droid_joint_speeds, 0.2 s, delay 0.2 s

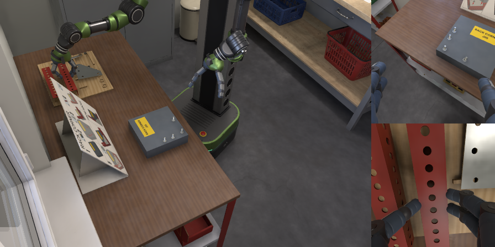R joints 8 39 61 -11 -62 -163, 751 -333 72, -1 0 -100, -92 40 1, 34, tips 0 -25 145, 12 26 147, -12 26 147. L joints 28 3 134 49 -108 80, 512 337 214, 62 16 -77, 12 -99 -11, 126, tips 0 75 145, 12 -74 147, -12 -74 147. Torso joints 619. Base. Camera 1466 928 1229, -54 -39 -74, -62 78 4

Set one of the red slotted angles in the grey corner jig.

[0.00, 0.02, 0.07, 0.01, -0.09, -0.02, 0.85, 0.000, 0.000, 0.000, 0.000, 0.000, 0.000, 0.000, 0.000, 0.000, 0.00, 0.00, 0.00, 0.00, 0.00, 0.00, 0.00, 0.000, 0.000, 0.000, 0.000, 0.000, 0.000, 0.000, 0.000, 0.000, 0.000, 0.000, 0.000, 0.00]
